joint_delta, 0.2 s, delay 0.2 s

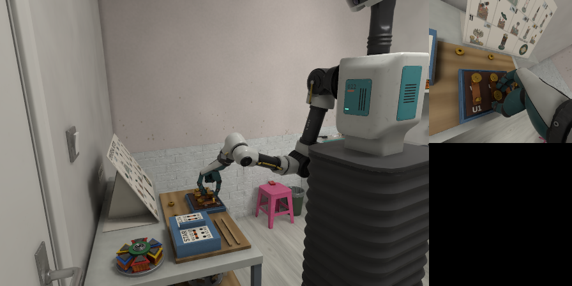R joints 1 11 110 -17 -87 47, 414 -352 63, 0 0 -100, 67 -74 0, 34, tips 15 23 124, 24 71 125, 6 71 125, -10 40 65, -22 39 58. Torso joints 442. Base. Camera 832 555 493, -43 -88 -23, -90 44 -3

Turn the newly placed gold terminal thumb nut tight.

R405739562930692173492t500504500i500496500m501497500r500500501l501500501 B500500500
